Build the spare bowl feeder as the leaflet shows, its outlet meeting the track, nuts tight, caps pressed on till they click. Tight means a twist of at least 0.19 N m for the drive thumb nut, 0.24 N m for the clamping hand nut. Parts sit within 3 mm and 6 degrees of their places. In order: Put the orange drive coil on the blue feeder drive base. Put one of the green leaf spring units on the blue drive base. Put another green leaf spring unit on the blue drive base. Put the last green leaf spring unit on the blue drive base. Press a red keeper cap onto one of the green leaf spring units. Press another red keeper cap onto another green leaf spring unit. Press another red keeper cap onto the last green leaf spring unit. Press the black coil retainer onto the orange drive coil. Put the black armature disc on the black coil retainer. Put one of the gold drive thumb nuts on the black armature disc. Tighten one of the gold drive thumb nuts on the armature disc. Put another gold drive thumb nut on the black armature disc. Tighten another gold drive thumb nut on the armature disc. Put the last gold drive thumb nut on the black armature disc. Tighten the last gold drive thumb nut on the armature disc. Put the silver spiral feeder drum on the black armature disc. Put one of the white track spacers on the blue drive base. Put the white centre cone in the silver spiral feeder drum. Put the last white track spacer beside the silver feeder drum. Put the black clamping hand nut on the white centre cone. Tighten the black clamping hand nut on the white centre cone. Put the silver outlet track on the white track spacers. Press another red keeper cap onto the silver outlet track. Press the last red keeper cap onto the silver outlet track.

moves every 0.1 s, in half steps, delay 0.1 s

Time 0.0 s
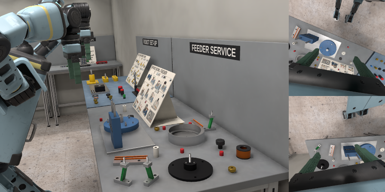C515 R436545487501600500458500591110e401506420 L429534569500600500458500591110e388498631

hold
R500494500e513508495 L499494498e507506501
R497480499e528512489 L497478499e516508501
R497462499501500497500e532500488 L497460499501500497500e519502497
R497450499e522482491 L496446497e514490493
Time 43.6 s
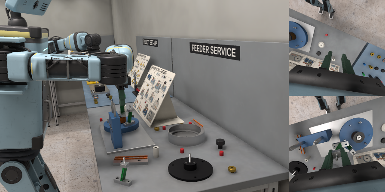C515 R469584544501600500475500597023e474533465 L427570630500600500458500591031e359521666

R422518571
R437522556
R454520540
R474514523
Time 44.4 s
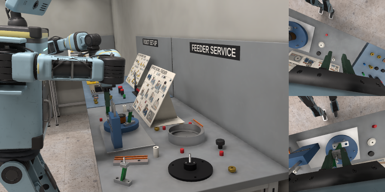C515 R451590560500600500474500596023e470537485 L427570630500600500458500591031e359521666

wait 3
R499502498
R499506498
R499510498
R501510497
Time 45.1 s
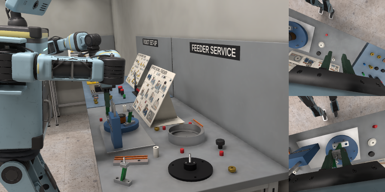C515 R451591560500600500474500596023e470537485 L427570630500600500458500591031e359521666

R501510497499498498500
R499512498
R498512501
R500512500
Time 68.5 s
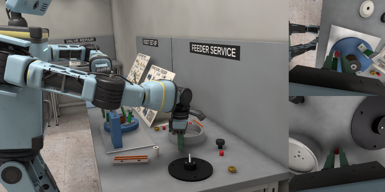C515 R532620499500600500477500403015e471550455 L448607569500600500596500529025e420533638

R461444555 L477468555500500500526
R452442571 L470472572
R446446581 L469480578e431478557
R442450587 L473490569e438484546
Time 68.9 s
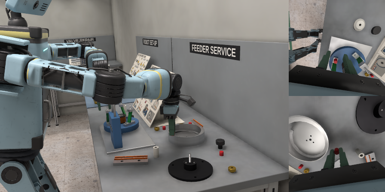C515 R523608512500600500477500403015e472545453 L442601582500600500596500529048e410528647

R441452590 L481498549
R437458590 L488504529
R440454591 L496502514
R438456592
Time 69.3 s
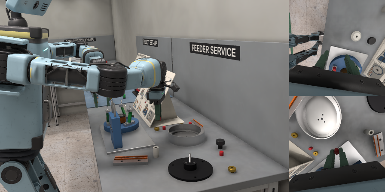C515 R509598531500600500477500403015e473542461 L438600591500600499596500529051e400527655

R438458592
R438458592
R438460592
R440466591
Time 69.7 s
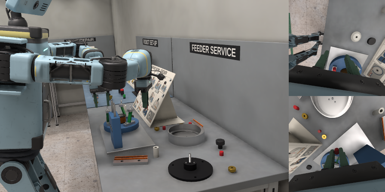C515 R496589550500600500477500403015e473539475 L438600591500600500596500529051e399527655

R439480589
R442506583
R445530576500498500500
R454548567
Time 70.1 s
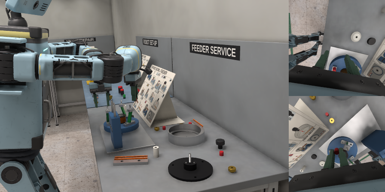C515 R483587569500600500477500403015e468537491 L438600591500600500596500529051e399527655

R461558555
R471554540
R482544525 L500500500
R490528512
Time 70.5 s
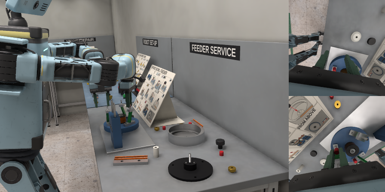C515 R475598579500600500478499402015e462542503 L438601591500600500596500529051e399527655

R496516505
hold
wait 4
R500502500
R500504500
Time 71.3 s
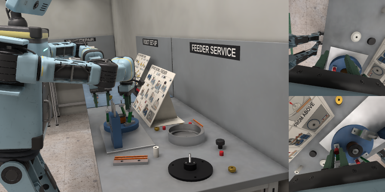C515 R474601580500600500478500402015e460544505 L438601591500600500596500529051e399527655

R500506500
R500508500
R498510501
R498512501
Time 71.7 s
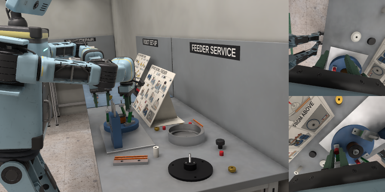C515 R474602580500600500478500402015e460544505 L438601591500600500596500529051e399527655

R498510501501500502500
R500510500
R500510500
R500512500
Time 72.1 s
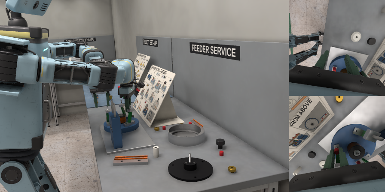C515 R474605581499600500478500402015e460545505 L438601591500600500596500529051e399527655

R498512501
R500510500
R500510500
R500510500
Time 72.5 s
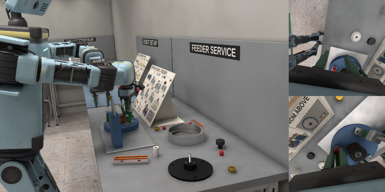C515 R474607581499600500478500402015e459546505 L438601591500600500596500529051e399527655

R499510498
R500510500
R500510500
R500510500
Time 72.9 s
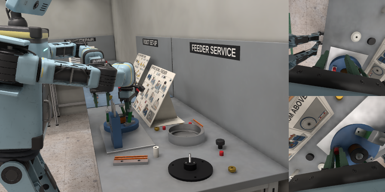C515 R474609581499600500478500402015e459547505 L438600591500600500596500529051e399527655

hold
hold
hold
R500506500
R500504500
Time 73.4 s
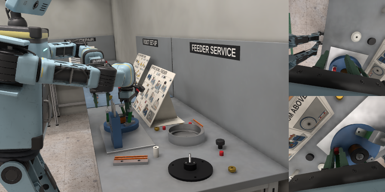C515 R474609581499600500478500402015e459547506 L438601591500600500596500529051e399527655

R500500500
R500498500
R500496500
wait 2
R500498500500500500510
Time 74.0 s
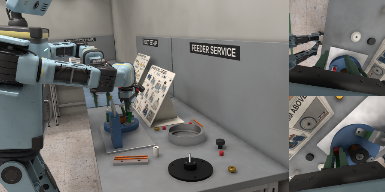C515 R474609581499600500478500402015e459548505 L438600591500600500596500529051e399527655

R502500499
hold
hold
R499498498
R501490497
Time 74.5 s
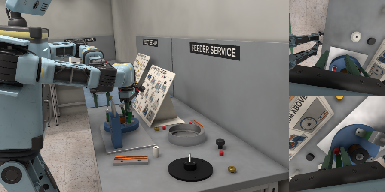C515 R474609581499600500478500402025e459547505 L438600591500600500596500529051e399527655

R506476494
R513464491500496500500
R529454478500492500500
R545448465500488500506
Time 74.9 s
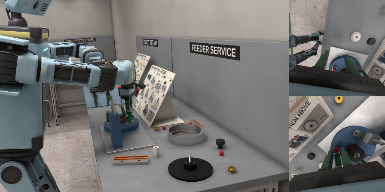C515 R476604579499600500479500402025e460545504 L438600591500600500596500529051e399527655

R561446452500486500500
R569448447500482500500
R576448442500480500500
R576448439500480500500
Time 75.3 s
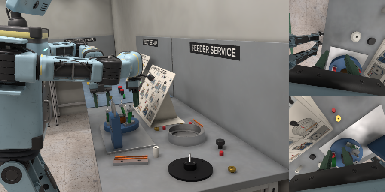C515 R488593570499600500490500401031e466539496 L438600591500600500596500529051e399527655

R576448439500480500500
R576448442500482500500
R572452444499482498500
R567458447499482498500
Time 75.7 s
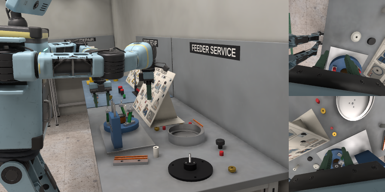C515 R504582558499600500504500400031e470532488 L438601591500600500596500529051e399527655

R554468458500486500500
R539480470500490500500
R523492483
R510500493499498498500
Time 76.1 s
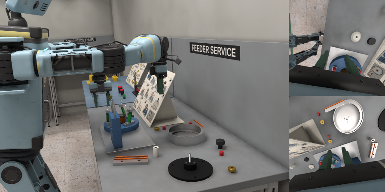C515 R516574548500600500515500401031e471527486 L438601591500600500596500529051e399527655

R504502498
hold
hold
hold
B504501500
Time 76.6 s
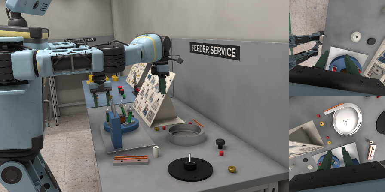C515 R517574547500600500516500401031e471527486 L438601591500600500596500529051e399527655

B514505500
B527510500
B540515500
B550519500
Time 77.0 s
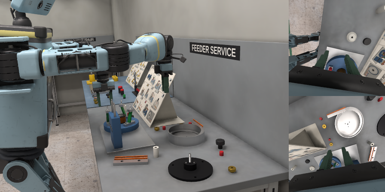C515 R523574552501600500516500401031e476527489 L444600595501600500596500529051e404527658

B555520500
B554520500
B549518500
B540515500
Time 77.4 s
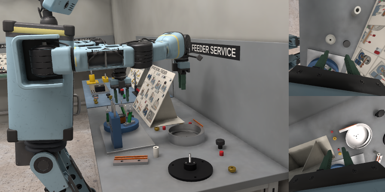C515 R544574567500600500516500401031e495527503 L465601611500600500596500529051e423527672

B527510500
B513505500
R493496495
hold
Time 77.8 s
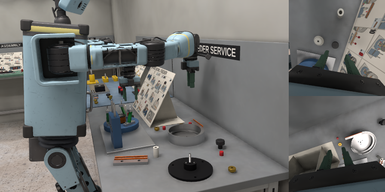C515 R553575574500600500516500401031e507527512 L474601617500600499596501529051e435527681

hold
hold
hold
hold
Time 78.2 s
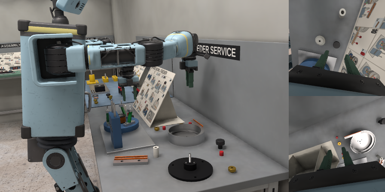C515 R552574573500600500516500401031e506527511 L473601617500600500596500529051e434527680

hold
hold
hold
R500506500
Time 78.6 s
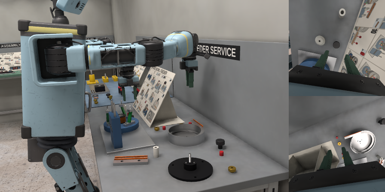C515 R552574573500600500516500401031e506527511 L473600617500600500596500529051e434527680

R500514500
R499530498
R497548499
R497566499
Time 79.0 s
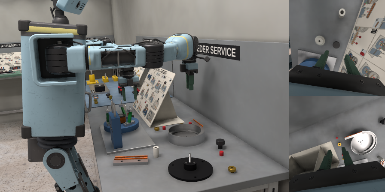C515 R552579573500600500516500401031e506528511 L473600617500600500596500529051e434527680

R499578498
R499584498
R497586499
R497584499
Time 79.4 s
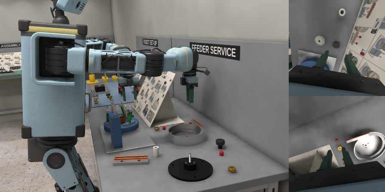C515 R552596572500600500516500401031e506536511 L473601617500600500596500529051e434527680

R497580499
R497568499
R499554498
R500532500
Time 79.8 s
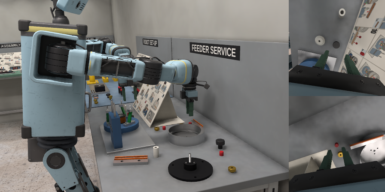C515 R551612572500600500516500401031e503545513 L473601617500600500596500529051e434527680

R500516500
R500506500500500500500
hold
R500500500
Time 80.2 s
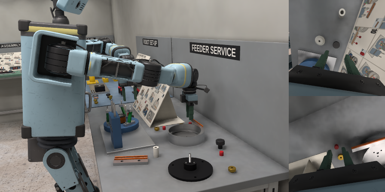C515 R551615572500600500516500401031e502547515 L473600617500600500596500529051e434527680

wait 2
R500508500
R500518500
R499532503
R499538503
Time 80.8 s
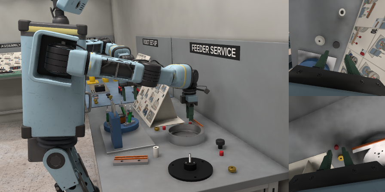C515 R552617572500600500516500401031e502548515 L473601617500600500596500529051e434527680

R498532501
R502518499
hold
hold
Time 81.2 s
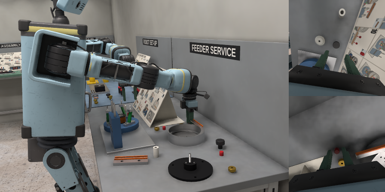C515 R552623572500600500516500401031e499551519 L473601617500600500596500529051e434527680

hold
R500500500500500500469
hold
hold
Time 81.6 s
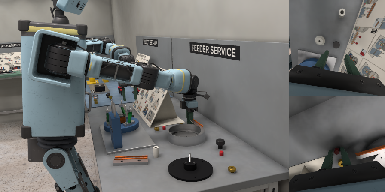C515 R552623572500600500516500401017e499551519 L473601617500600500596500529051e434527680

hold
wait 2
R500496500 L500504500
R500490500 L500510500
R499474498 L497524499
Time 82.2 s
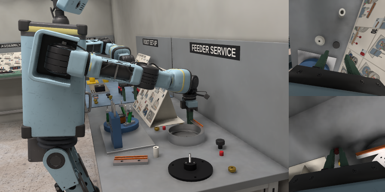C515 R552623572500600500516500401015e499551519 L473601617500600500596500529051e434527680

R497460495 L496538500
R493448483500498500500 L495550498
R487444466501496502500 L495556498
R474448443501494502500 L497552499
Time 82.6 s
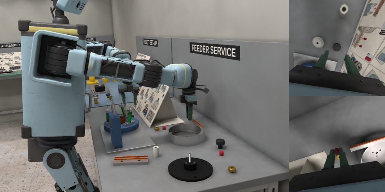C515 R550614570501600500517500401015e503547512 L472610617500600500596500529051e435531680

R464458424500492500500 L497542499
R452472410498490501500 L497526499
R445482405499490503500 L499512498
R436488405499490503500 L500504500
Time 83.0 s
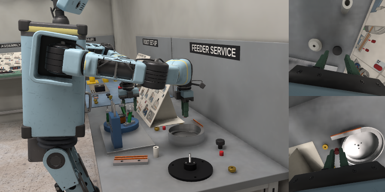C515 R542606553501600500523500403015e508544488 L472618616500600500596500529051e435536679

R427490410501488502500
R418492421501486502500
R408492438499484503500
R397492464499484503500
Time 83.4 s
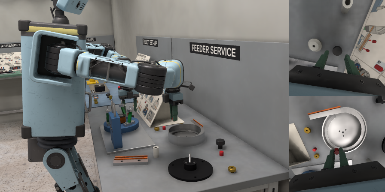C515 R526604535501600501532500405015e505543463 L472618616500600500596500529051e435536679

R391490487498486501500
R390490511498486501500
R391492529499486503500
R393492546501486502500
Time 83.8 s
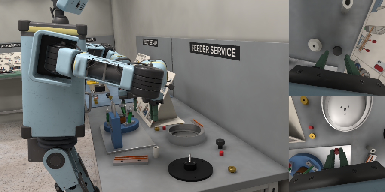C515 R503602533501600500542500409015e502544456 L472618616500600500596500529051e435536679

R398492556501488502500
R403494560501490502500e519514583
R412498560500490500500
R431500550500492500500
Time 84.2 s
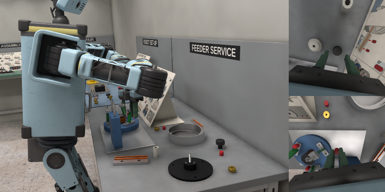C515 R482600545500600500550500413015e505547469 L472618616500600500596500529051e435536679

R451504535501494502500
R472506519
R487506509500498500500
hold
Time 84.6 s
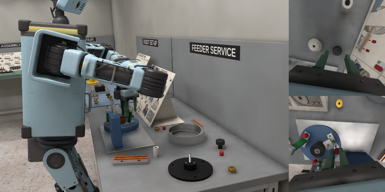C515 R472601551500600500553500415015e506550481 L472618616500600500596500529051e435536679

hold
hold
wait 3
R498504501
R498506501
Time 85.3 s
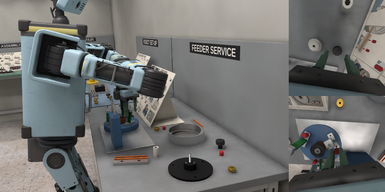C515 R472602551500600500553500415015e506551482 L472618616500600500596500529051e435536679

R498510501
R500510500
R500512500
R500512500
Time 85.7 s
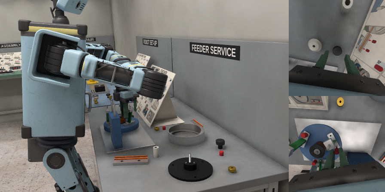C515 R472603552500600500553500415015e506552482 L472618616500600500596500529051e435536679

R498510501
R498510501
R498510501
R500512500
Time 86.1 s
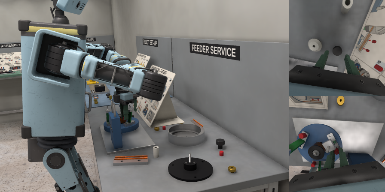C515 R472606552500600500553500415015e505553482 L472618616500600500596500529051e435536679

R500512500
R500512500
R500510500
R500510500
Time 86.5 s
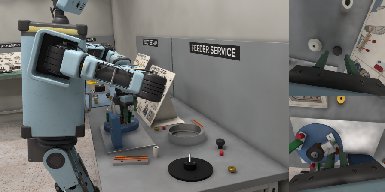C515 R472608552500600500553500415015e505554482 L472618616500600500596500529051e435536679

R500512500
R500510500
R500510500
R500512500
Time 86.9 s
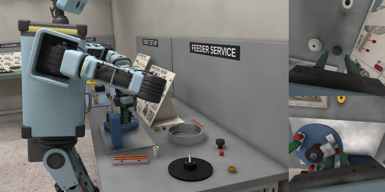C515 R472610552500600500553500415015e504555482 L472618616500600500596500529051e435536679

hold
hold
R498506501
R498504501
R498500501
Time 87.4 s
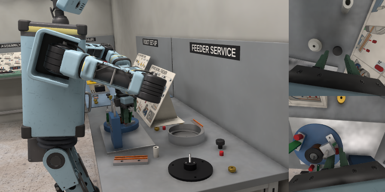C515 R472610552500600500553500415015e504555482 L472618616500600500596500529051e435536679

R498496501
hold
hold
R500498500500500500510 L500508500
L501518502
